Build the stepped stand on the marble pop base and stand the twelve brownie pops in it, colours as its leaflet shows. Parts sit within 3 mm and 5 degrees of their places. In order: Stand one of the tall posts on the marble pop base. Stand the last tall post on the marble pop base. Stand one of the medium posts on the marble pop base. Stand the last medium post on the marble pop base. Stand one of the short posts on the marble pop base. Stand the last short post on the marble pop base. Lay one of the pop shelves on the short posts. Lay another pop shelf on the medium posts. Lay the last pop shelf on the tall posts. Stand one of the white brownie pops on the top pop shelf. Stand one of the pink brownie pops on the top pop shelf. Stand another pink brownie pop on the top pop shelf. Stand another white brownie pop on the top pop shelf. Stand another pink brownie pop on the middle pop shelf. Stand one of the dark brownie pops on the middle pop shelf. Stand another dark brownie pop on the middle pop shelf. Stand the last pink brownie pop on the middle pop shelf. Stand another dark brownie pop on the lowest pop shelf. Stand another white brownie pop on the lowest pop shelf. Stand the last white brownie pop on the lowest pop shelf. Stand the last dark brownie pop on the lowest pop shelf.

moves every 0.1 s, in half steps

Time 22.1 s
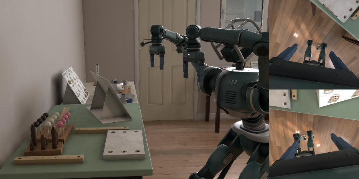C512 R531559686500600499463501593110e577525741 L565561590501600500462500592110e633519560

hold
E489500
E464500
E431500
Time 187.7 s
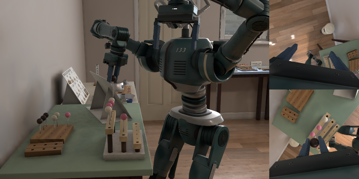C512 R475561586478597514564503577029e453501646 L529517480490598482411500547110e603492504

R554580490500508498500
R540588492498506498500
R525592495498504500500
R515590496500502500500
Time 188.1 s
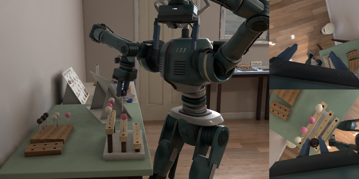C512 R483579585479597515567503574029e453507636 L529517480490598482411500547110e603492504

R508578497
R504560499e497524481
R502534500
hold
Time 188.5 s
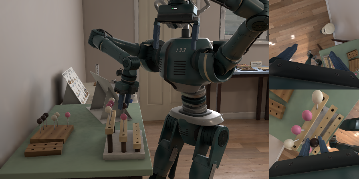C512 R484591584479597515568503574029e452513632 L529517480490598482412500547110e603491504

hold
hold
R498508498500500500496
R497518495500500500509
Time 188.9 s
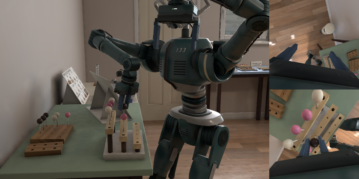C512 R484593584479597515568503574028e452513632 L529517480490598482412500547110e603492504

R496522497
R498518502
R498516502500500500509
R500512502
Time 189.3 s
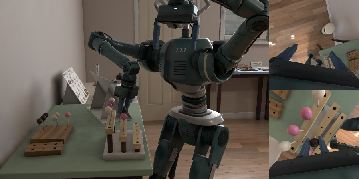C512 R484597584479597515567503574029e451516631 L529517480490598482411500547110e603492504

R500508500500500500509
hold
hold
hold
R500504502498500500500
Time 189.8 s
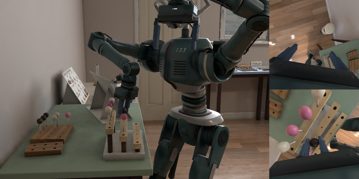C512 R484597584479597515567503574029e451516631 L529517480490598482411500547110e603492504

R502510502
R504512503498500498500
R502512502
R500514502500500500509
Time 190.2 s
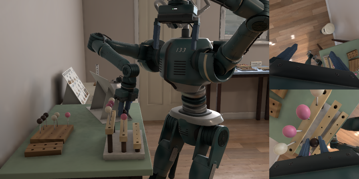C512 R484599584480597514568503574029e451518631 L529517480490598482412500547110e603492504

R500514502500500500500
R502508500
R500506500500500500509
hold
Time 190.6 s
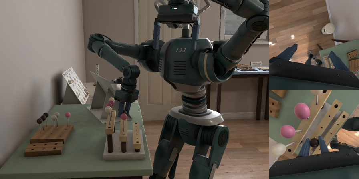C512 R484601584480597514567504574029e451518631 L529517480490598482412500547110e603492504

R500504502500500500511
hold
R500500500
hold
